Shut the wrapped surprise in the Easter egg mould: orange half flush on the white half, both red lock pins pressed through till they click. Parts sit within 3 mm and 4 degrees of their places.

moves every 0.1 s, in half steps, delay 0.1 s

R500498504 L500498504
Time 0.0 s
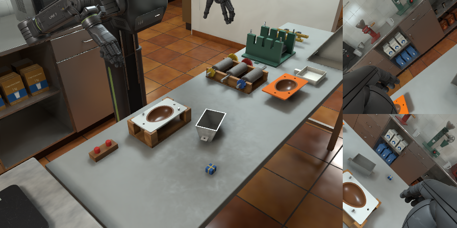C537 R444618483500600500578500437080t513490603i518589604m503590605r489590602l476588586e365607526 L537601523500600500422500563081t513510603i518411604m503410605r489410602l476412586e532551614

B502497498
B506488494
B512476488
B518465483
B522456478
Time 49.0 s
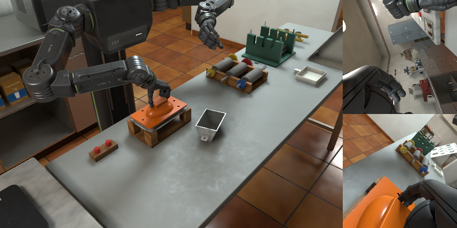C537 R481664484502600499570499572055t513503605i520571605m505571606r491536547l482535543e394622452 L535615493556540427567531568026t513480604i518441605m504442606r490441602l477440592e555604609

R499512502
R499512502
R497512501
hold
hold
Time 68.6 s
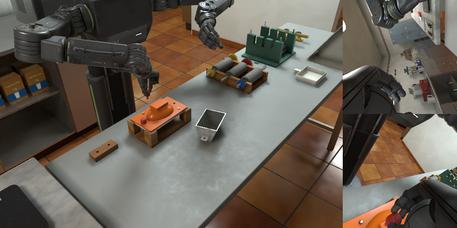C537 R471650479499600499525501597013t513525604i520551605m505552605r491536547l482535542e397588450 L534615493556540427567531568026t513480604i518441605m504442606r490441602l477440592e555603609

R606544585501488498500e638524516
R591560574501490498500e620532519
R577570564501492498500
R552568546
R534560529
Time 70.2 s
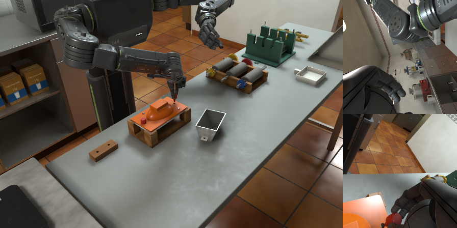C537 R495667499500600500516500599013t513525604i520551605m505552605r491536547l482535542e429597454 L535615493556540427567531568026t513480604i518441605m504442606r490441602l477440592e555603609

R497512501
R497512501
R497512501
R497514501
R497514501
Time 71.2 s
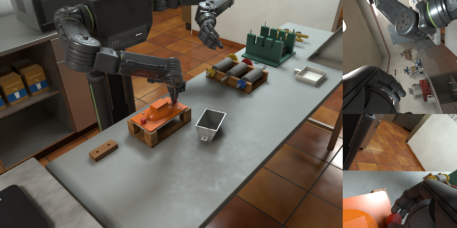C537 R495672499500600500516500599013t513525604i520551605m505552605r491536547l482535542e429599455 L535615493556540427567531568026t513480604i518441605m504442606r490441602l477440592e555603609

hold
hold
R498506499t502521492i498489496m500490495l500500501
R498510499t503529488i497485494m500486493
R497514501t503529487
R497518501
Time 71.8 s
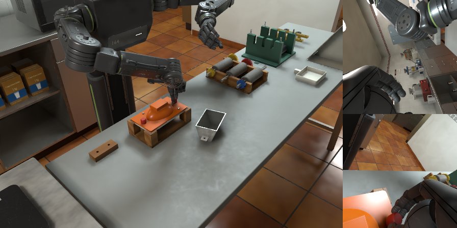C537 R495672499500600500516500599013t512525604i519550605m506552604r491536547l481535543e430599455 L535615493556539427567531568026t513480604i518441605m504442606r490441602l477440592e555603609

R497524501
R498528499
R498530499
R498526499
R498526499
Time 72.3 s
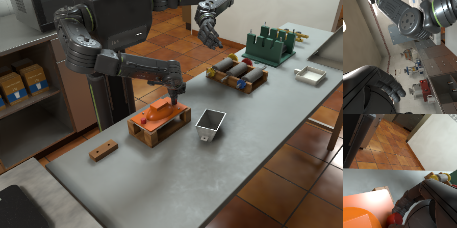C537 R495674499500600500516500599013t512525604i518550605m507551604r491536547l481535543e430601455 L534615493556539427567531568026t513480604i518441605m504442606r490441602l477440592e555603609

hold
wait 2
R498518499
R498512499
R498506499
R498502499t504524491i499489496m498490496
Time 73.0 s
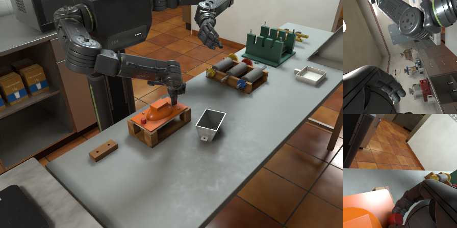C537 R495674499500600500516500599013t511524604i518549604m507551604r491536547l481535543e430601455 L534615493556539427567531568026t513480604i518441605m504442606r490441602l477440592e555603609

R498500499t501508498i500496499m499496499
Rt500499500i499500500m500500499
Rt500498500i499501500m501501500
Rt500498500i499501500m501502500
Rt500498500i500502500m500502500
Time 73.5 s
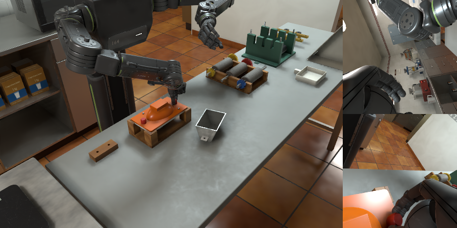C537 R495674499500600500516500599017t511522604i518551605m507553604r491536547l481535543e430601455 L535615493556540427567531568026t513480604i518441605m504442606r490441602l477440592e555603609

Rt500496500i500505500m500505500r500499501l500500501
Rt501497501i501507500m499505501r500500503l501498502
Rr500499504l500499502
Rt501500500m499502501l501499504
Rm499501500r500498504
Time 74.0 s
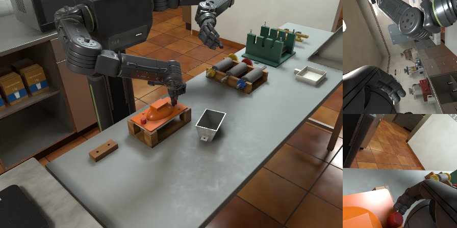C537 R495674499500600500516500599028t512518605i519559605m507559605r491535550l482534545e430601455 L535615493556540427567531568026t513480604i518441605m504442606r490441602l477440592e555603609

R497494501m499501500r500499504l501499503
R497486501r500499503
R497472501l500500502e500484500
R497462501t500497500i501503500m500503500r500500501e494476499
R497454501t500491500i501509500m500509500e494470499
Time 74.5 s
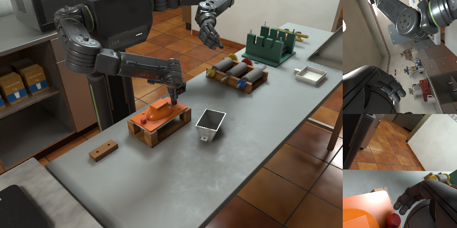C537 R495672499500600500516500599028t512519604i519560605m505560605r492534555l482533550e429600455 L535615493556540427567531568026t513480604i518441605m504442606r490441602l477440592e555603609

R497448501t500486500i500514500m500514500e494472499
R497432496t500487500i500512500m500512500e488464498
R496418491e483460497
R494406478i500503500e479456497
R491402467e474456497
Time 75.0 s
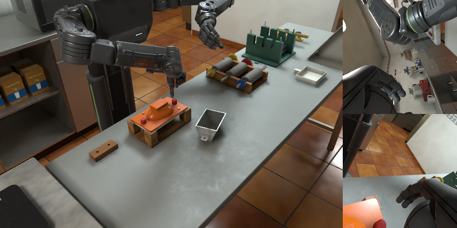C537 R495659498500600500516500599058t512504604i520575605m506575605r492534555l482533550e428593454 L535615493556540427567531568026t513480604i518441605m504442606r490441602l477440592e555603609

R490410460e474464497
R490422457e476470498
R490438465e482478499
R492454473e487484499
R495472484e493488501
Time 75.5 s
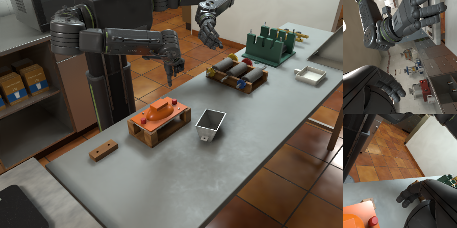C537 R494644490500600500516500599060t512503604i520575605m506575605r492534555l482533550e422586454 L535615493556540427567531568026t513480604i518441605m504442606r490441602l477440592e555603609

Re500498500
R497494496
hold
hold
hold
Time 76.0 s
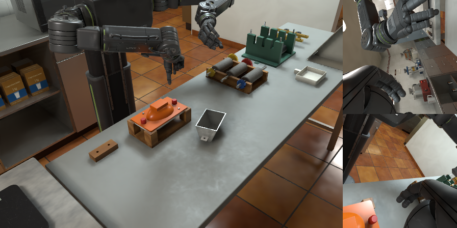C537 R494641489500600500516500599060t512503604i520575605m506575605r492534555l482533550e421585453 L535615493556540427567531568026t513480604i518441605m504442606r490441602l477440592e555603609

hold
hold
hold
hold
hold
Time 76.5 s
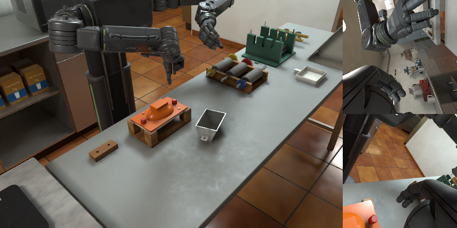C537 R494641489500600500516500599060t512503604i520575605m506575605r492534555l482533550e421585453 L535615493556540427567531568026t513480604i518441605m504442606r490441602l477440592e555603609

hold
hold
hold
hold
hold
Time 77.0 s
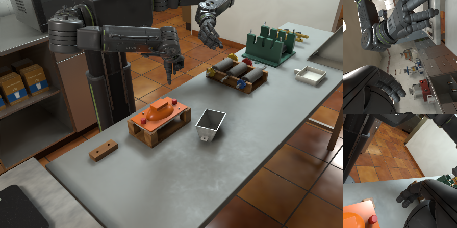C537 R494641489500600500516500599060t512503604i520575605m506575605r492534555l482533550e421585453 L535615493556540427567531568026t513480604i518441605m504442606r490441602l477440592e555603609

done
